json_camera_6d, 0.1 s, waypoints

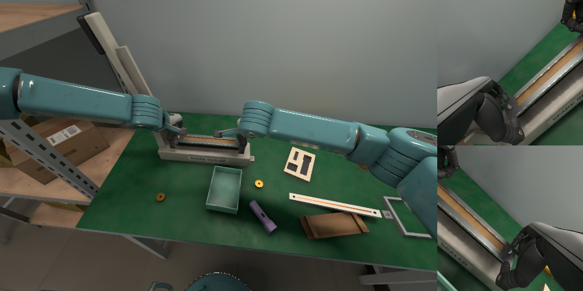R 78 -5 581, 0 66 75, 11 -74 66, 22, tips 17 21 107, 17 72 108, 6 44 74. L -146 -23 597, 0 66 75, -10 74 -66, 22, tips 17 -20 107, 17 -72 108, 6 -43 74. Base. Camera 513, 0 -66 -75
{"right": {"position": [0.078, -0.005, 0.581], "rotation": [-0.994, -0.078, 0.072, 0.106, -0.743, 0.660], "gripper": 0.022, "thumb": [0.017, 0.021, 0.107], "index": [0.017, 0.072, 0.108], "middle": [0.006, 0.044, 0.074]}, "left": {"position": [-0.146, -0.023, 0.597], "rotation": [0.995, 0.078, -0.068, -0.104, 0.744, -0.660], "gripper": 0.022, "thumb": [0.017, -0.020, 0.107], "index": [0.017, -0.072, 0.108], "middle": [0.006, -0.043, 0.074]}, "base": [0.000, 0.000, 0.000]}

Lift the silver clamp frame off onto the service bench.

{"right": {"position": [0.078, -0.005, 0.581], "rotation": [-0.995, -0.072, 0.065, 0.097, -0.747, 0.657], "gripper": 0.007, "thumb": [0.017, 0.026, 0.105], "index": [0.018, 0.065, 0.105], "middle": [0.006, 0.044, 0.071]}, "left": {"position": [-0.146, -0.023, 0.598], "rotation": [0.995, 0.072, -0.065, -0.097, 0.744, -0.661], "gripper": 0.007, "thumb": [0.017, -0.027, 0.105], "index": [0.018, -0.064, 0.105], "middle": [0.006, -0.043, 0.072]}, "base": [0.000, 0.000, -0.001]}
